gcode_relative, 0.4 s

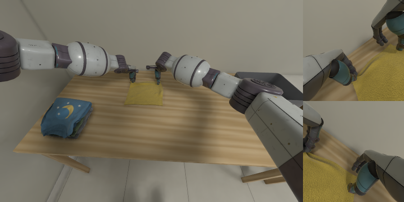R 939 -52 823, -1 0 -100, 100 2 -1, 49, tips 21 23 153, 30 92 154, 5 93 154. L 927 145 830, 7 0 -100, -99 14 -7, 0, tips 21 -51 153, 30 -63 154, 6 -63 155. Base. Head 0 49. Camera 212 0 1395, 66 0 -75, 0 -100 0

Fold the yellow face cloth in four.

T1 G91 G1 X2.8 Y-0.8 Z-3.8 A0.0 B0.6 C0.0 S48.9
